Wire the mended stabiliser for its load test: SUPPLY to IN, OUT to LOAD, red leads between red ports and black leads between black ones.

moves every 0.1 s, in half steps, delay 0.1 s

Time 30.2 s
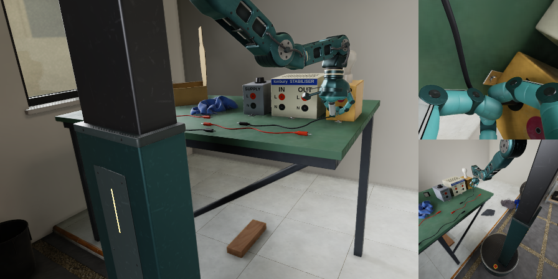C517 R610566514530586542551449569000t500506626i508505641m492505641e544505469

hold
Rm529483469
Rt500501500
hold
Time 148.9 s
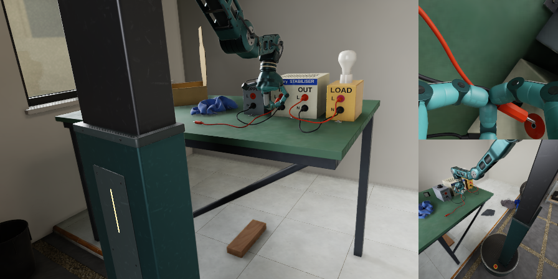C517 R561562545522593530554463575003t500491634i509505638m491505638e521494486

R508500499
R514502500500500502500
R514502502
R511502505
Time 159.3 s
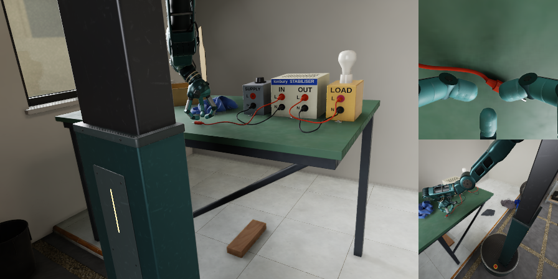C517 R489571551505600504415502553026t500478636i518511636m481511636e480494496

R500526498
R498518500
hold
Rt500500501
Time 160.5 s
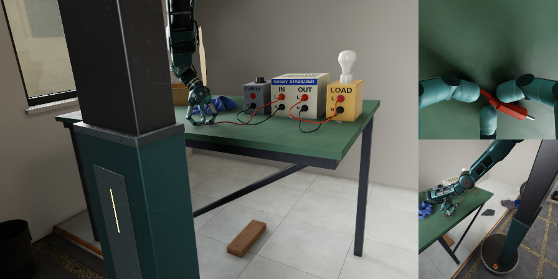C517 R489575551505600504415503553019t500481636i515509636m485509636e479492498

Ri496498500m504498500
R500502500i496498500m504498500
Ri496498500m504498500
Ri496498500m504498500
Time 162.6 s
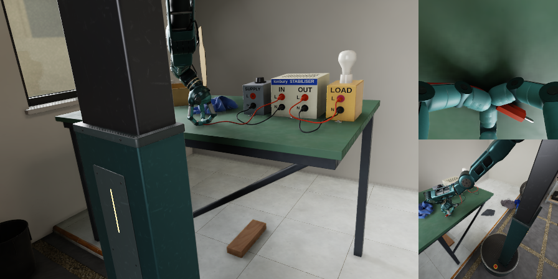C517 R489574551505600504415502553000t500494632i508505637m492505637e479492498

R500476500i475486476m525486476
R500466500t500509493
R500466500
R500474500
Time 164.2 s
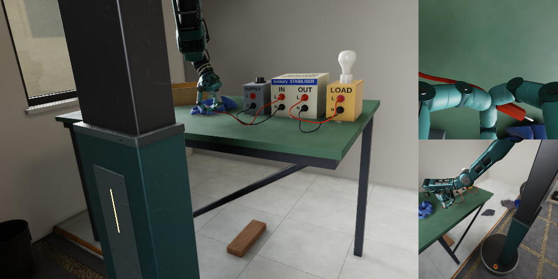C517 R503562558505599515447490584000t500494632i508505638m492505638e488491499

R534490516510534503500
R534490514510534503500
R536492512510534503500
R535494510512534503500
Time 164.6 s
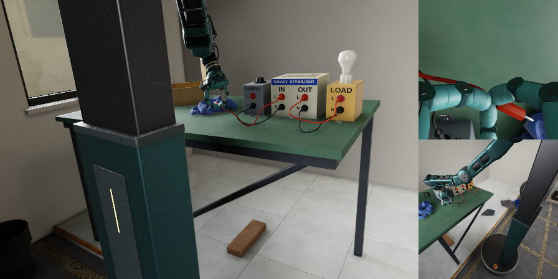C517 R511560562508597521471482594000t500494632i508505638m492505638e494488501

R533494508513534505500
R533494506511534505500m525485476
R533492506510534503500
R533492504512534503500
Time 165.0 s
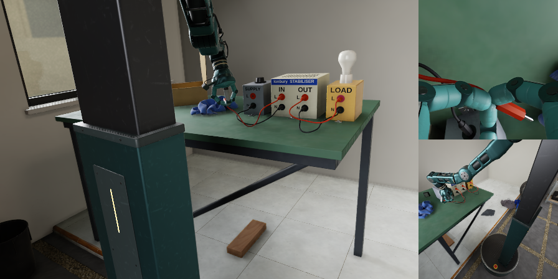C517 R517559563511596526494474596000t500494632i508505638m492505638e499488501

R532496502512534503500i474485475
R532498502512534503500
R532498502512534503500m526485475
R532502500513534505500
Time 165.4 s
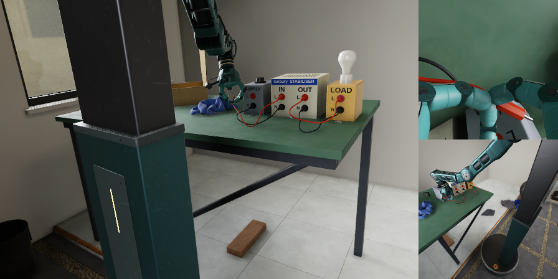C517 R524558564517593532519465592000t500494632i508505638m492505638e503490498

R534504500513534505500t500510492
R532508502512532503500
R530512503512532503500
R526514501510528503500m526485474
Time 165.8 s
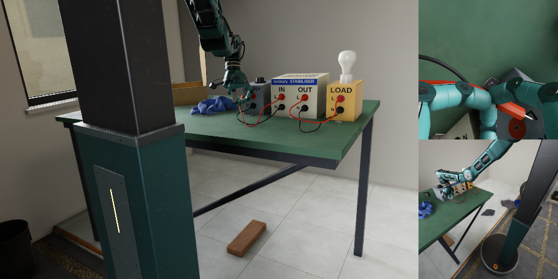C517 R532560565523591535542458580000t500494633i508505638m492505639e506492496

R522514502508522501500
R516510502506514501500
R512506501504510502500
hold
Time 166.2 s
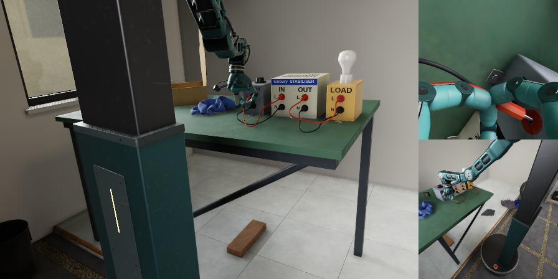C517 R536562565526589536553455572000t500494633i508505639m492505639e508492495

hold
hold
R504502504500500498500
R511502507
R513502507
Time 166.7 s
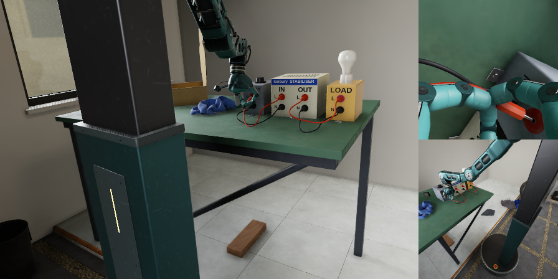C517 R536562565527589536553454572000t500494633i508505639m492505639e509491496

R511502505
R506498503
R502494502
R500488500
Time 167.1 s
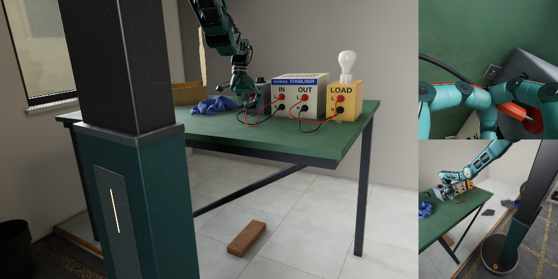C517 R538562566527589536553455572000t500494633i508505639m492505639e510489497

R498482500
R498478502
R500476504
R502476504i473485473
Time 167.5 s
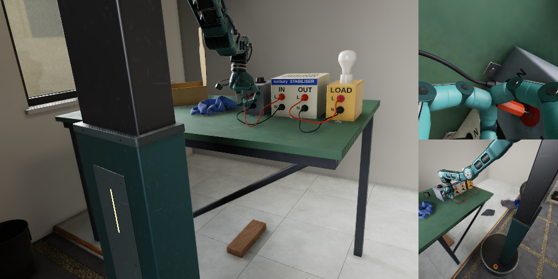C517 R537559565527589536553455572000t500495632i508505639m492505639e509491496

R503476506
hold
R505492508t500508494
R503496506502498500500
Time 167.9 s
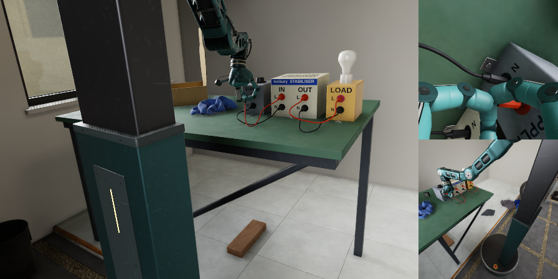C517 R537556565527589536553455572000t500497630i508505639m492505639e509491496

Rt500505497m527485473
Rt500502500i473484473
Rm527484473
Rt500501501
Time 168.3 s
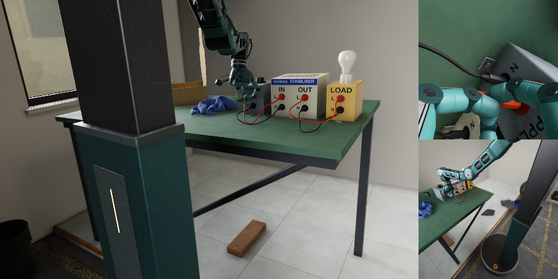C517 R537556566526589536552455572000t500503626i508505640m492505640e509491496

Rt500502501i472484472m528484472
Ri472484471
R502496504m528484471
R507496509t500502500i471483471m529483471
R510496513
Ri471483470m529483470
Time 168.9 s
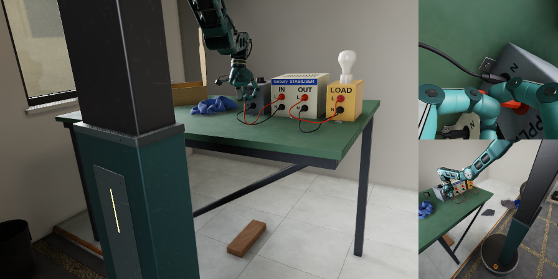C517 R537556566526590536552456573000t500504627i508505640m492505640e510490497

R502502502500500500500t500502500
hold
Rt500502500
hold
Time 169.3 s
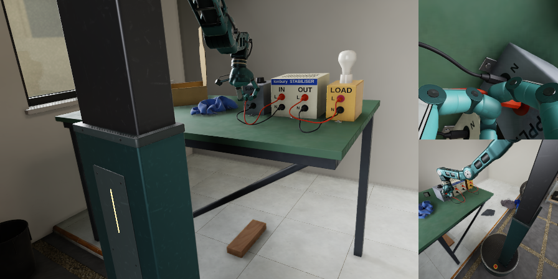C517 R537556566526590535553456573000t500505627i508505641m492505641e510490497

hold
hold
Rt500501500
hold
R505500508
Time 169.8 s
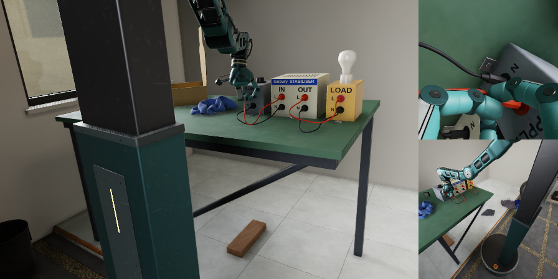C517 R537556566526590535553456573000t500507626i508504641m492505641e510490497

R517500522504500498500
R524498538506502495500
R529496545
R531496547t500500501
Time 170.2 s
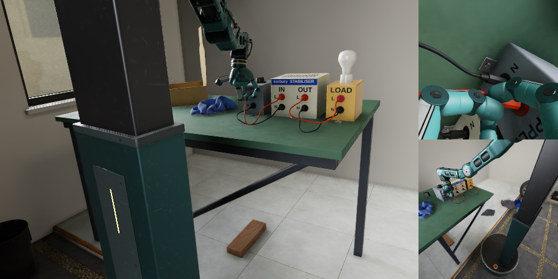C517 R537556566527590534553457573000t500507625i508504640m492505640e511484501

R531496547
R529496543i471484471
R522496532m529483471
R512496521
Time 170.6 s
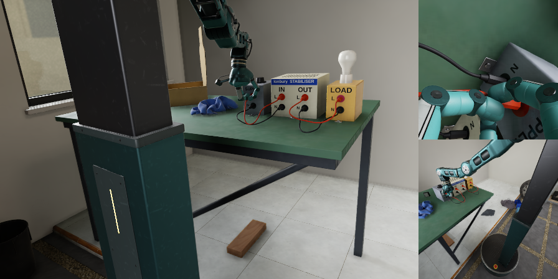C517 R538556566527590535553456573000t500507625i508504640m492504640e511486500

R508496513
R505496508
hold
hold
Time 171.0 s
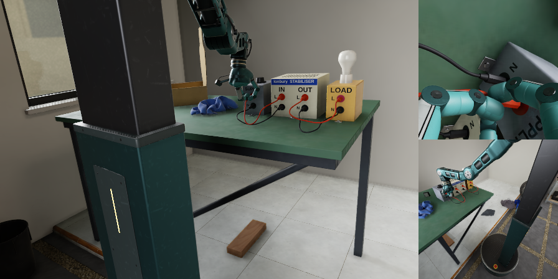C517 R537556566527589536553455572000t500507626i508504640m492505640e509491496

hold
hold
hold
hold
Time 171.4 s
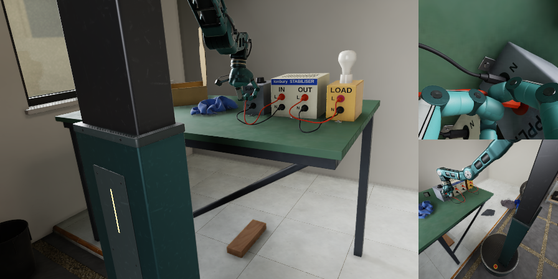C517 R537556566527589536553455572000t500507626i508504641m492505641e509490496

hold
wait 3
R510498515
R517498522
R524498532
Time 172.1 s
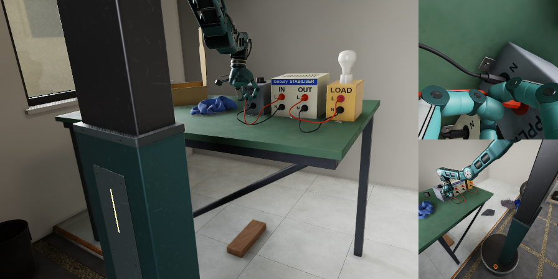C517 R537556566527590535553455572000t500507626i508504640m492505640e510488498

R529498543
R534498551
R538496554
hold
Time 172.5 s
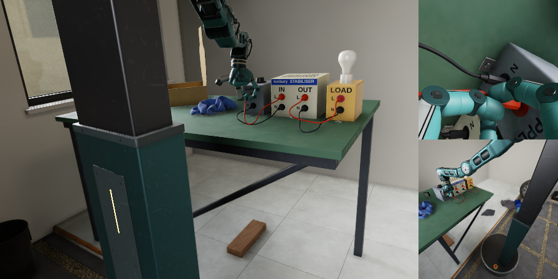C517 R538557566526590534553457573000t500508625i508504639m492504640e512480503

R510516517498500502500 B500500500
hold
hold
R512514517t500499502m528484472
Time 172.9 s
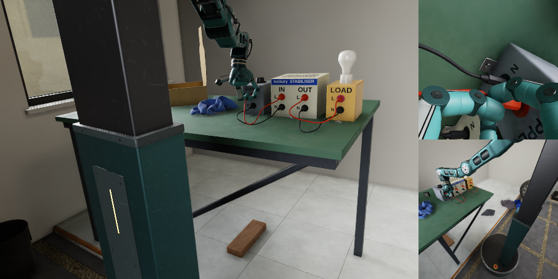C517 R538557566525591532554459574001t500508625i508505639m492504639e511483501

hold
R512514517
R510512515
R510510513
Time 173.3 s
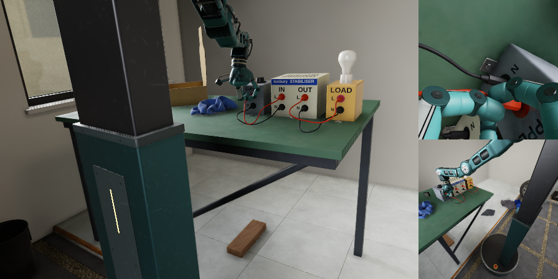C517 R537557566526591533554459574001t500508625i508504639m492504639e511484501

hold
R507510511
R507508509
R505508508
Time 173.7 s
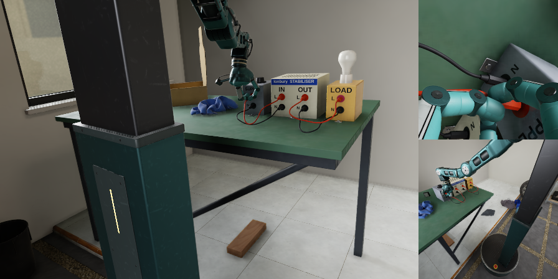C517 R537557566526591533554458573001t500508625i508504639m492504639e511485500

R505506508
R505506506
hold
R505506506
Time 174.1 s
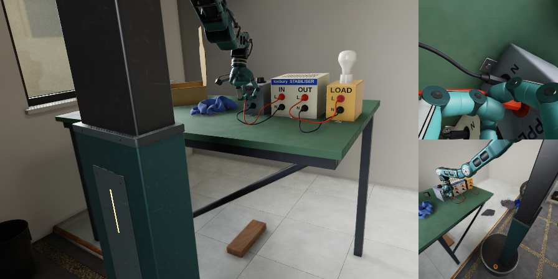C517 R537556566525591533554459574001t500508625i508504640m492504640e511486499

hold
hold
R505504506502500498500
R505502508506500495500
Rm529483471
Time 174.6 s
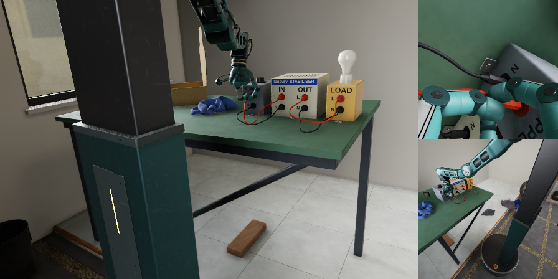C517 R537556566527590534553457573001t500508625i508504640m492504640e510488498

R507500509506500497500
hold
hold
hold
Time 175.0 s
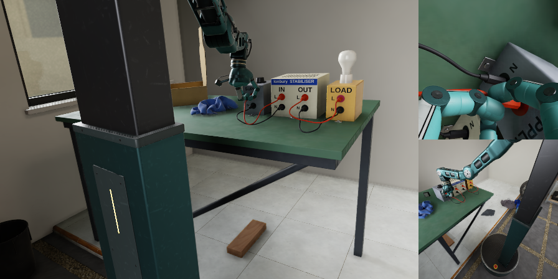C517 R537556566527589536553455572001t500508625i508504640m492504640e509489497

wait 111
R505498508
R504494504
R502492502
R502492500
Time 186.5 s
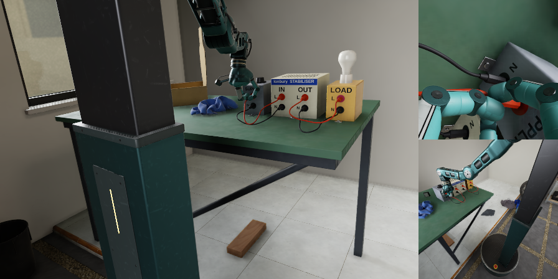C517 R537556566527589536553455572000t500508626i508504641m492504641e509490496

R500492498t500500501
Rm529483469
Ri471483469
hold
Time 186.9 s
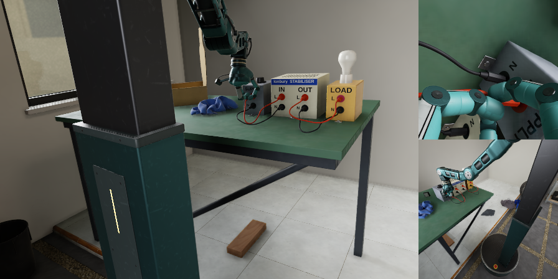C517 R537555566527589536553455572001t500508626i508504641m492505641e509491496

hold
hold
hold
R500496500
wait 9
R505498506
R509498509
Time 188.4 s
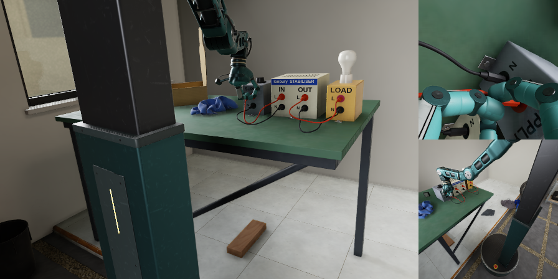C517 R537556566527590535553456572001t500508626i508504641m492505641e509490496

R512498515
R516500520
R519498524
R521500526504500498500
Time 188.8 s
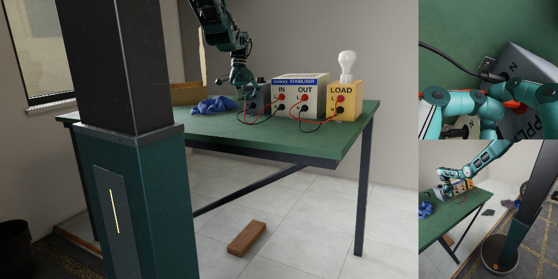C517 R538556567527590535553456573001t500508626i508504641m492505641e510487499

hold
Rm529483470
hold
hold
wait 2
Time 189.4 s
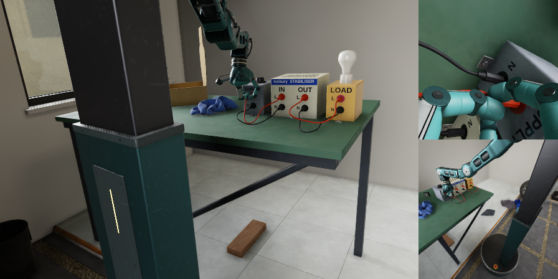C517 R538556567527590535552456573001t500508626i508504641m492505641e511486499

R519502524
R523504528
R526504531
R519502524i471483470
R511498513
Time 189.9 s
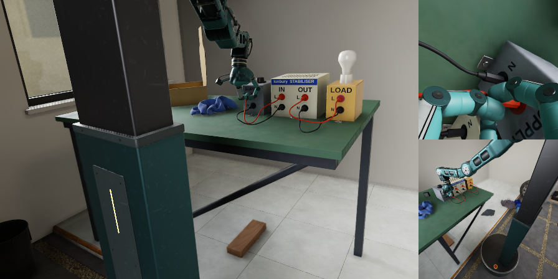C517 R538556567527590535552456573001t500508626i508504640m492505640e511485500

R502498502
R497496494
R497496494
Rm529483469
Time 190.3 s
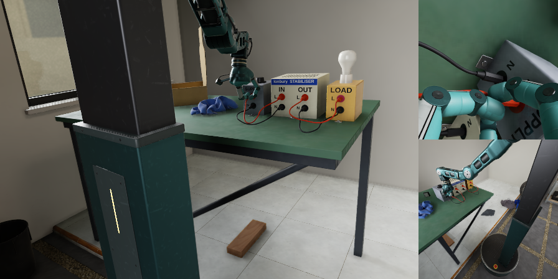C517 R538555567527589536552455572001t500508626i508504641m492505641e509490496

hold
hold
hold
hold
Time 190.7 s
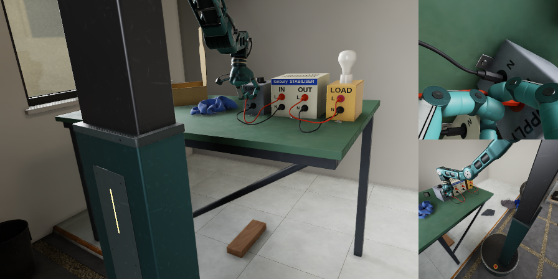C517 R538555567527589536552455572001t500508626i508505641m492505641e509490496

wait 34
Ri473485472m527484472
Rt500496504i476486476m525486476
Rt500480517i496498498m504497498
Rt500458525i523513510m477513510
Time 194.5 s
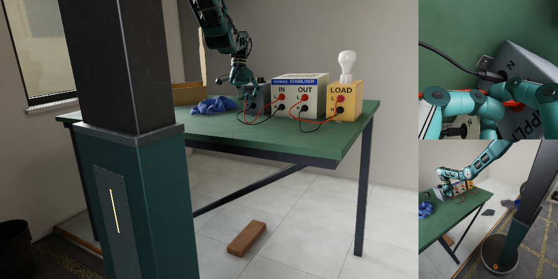C517 R538555567527589536552455572000t500507627i508504641m492505641e509490496

Rt500453524i532519511m468518511
R500502498t500462517i532519508m468519508
Rt500461509i518511503m482511503
Rt500459507
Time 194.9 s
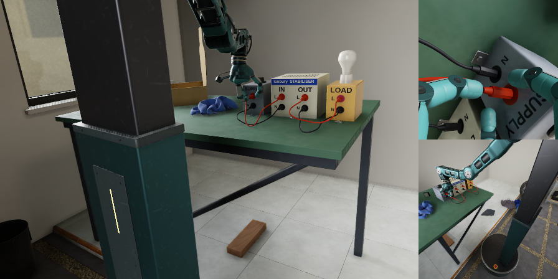C517 R539553568528588538552453571053t500482644i537522653m463522653e509490496

Rt500457506i501500500m499500500
Rt500457505
Rt500458505
Rt500478500
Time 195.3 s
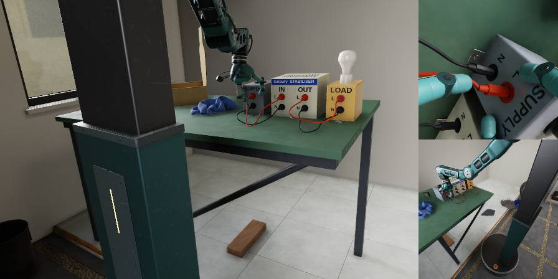C517 R538555566528589536552455572086t500440650i540523652m460523653e509491496

Rt500508502
Rt500517503
Rt500517503
hold
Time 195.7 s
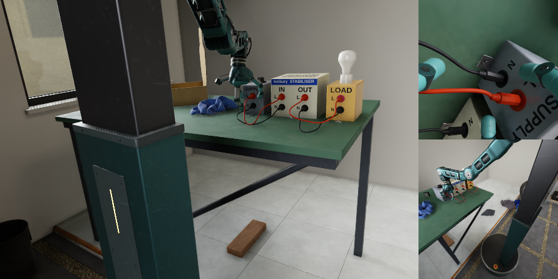C517 R538555566528589536552454572080t500448652i540523652m460523653e509491496

hold
hold
hold
R500498500
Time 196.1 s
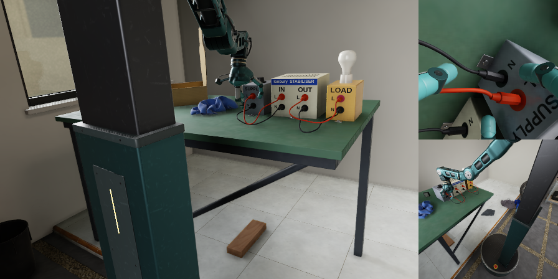C517 R538555566528589536552454572076t500453653i540523652m460523653e509491496

R500494500
R498488496504500498500
R493478491512500497500
R490470485519500494500
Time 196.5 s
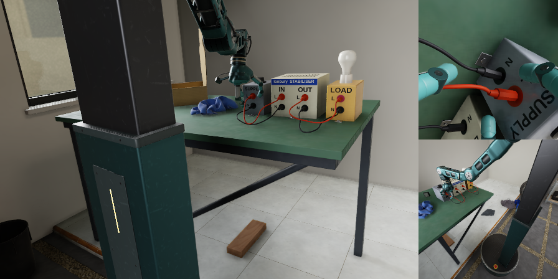C517 R537552565529587540552451570076t500454653i540523652m460523653e508494492

R490464483523500491500
R486462483527500489500
R484460482529500489500
R483454478529500489500
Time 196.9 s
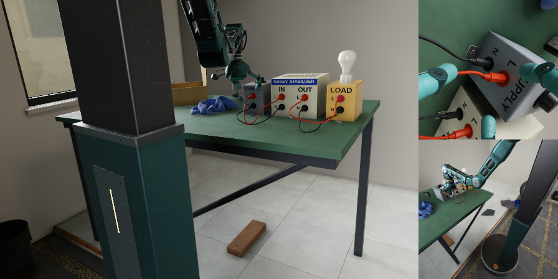C517 R534542561536573558547432557076t500454653i540523652m460523653e502506480

R483446476527500491500
R483446476525500491500
R485450477523500493500
R488458483517500494500
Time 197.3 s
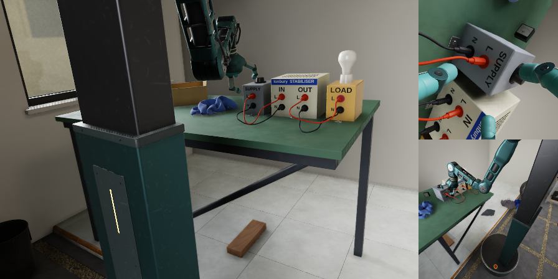C517 R531532557539561569543422545076t500454653i540523652m460523653e498512469

R491470489512500497500
R495484494506500497500
hold
R500500500
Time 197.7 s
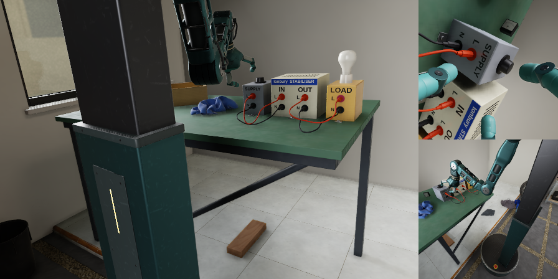C517 R530527555540556572541418541076t500454653i540523652m460523653e497513466

hold
hold
hold
hold
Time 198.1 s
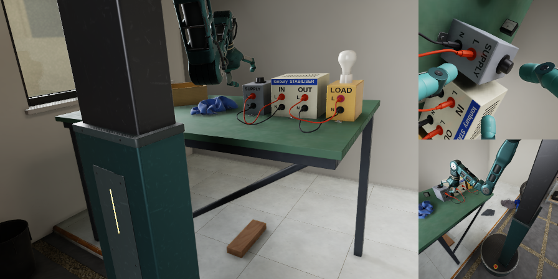C517 R530527555540556572541418541076t500454653i540523652m460523653e497513466

hold
hold
hold
hold
